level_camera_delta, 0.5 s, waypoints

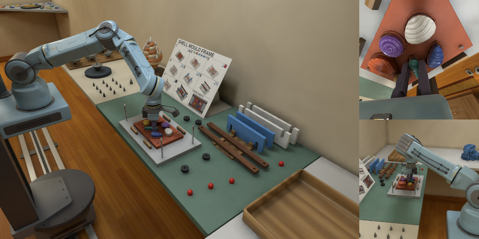R -104 602 860, -1 100 1, 2 1 -100, 19. Base. Camera 657, 0 55 84, 100 0 0

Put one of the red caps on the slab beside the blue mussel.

R500500500500500500515 B500500500
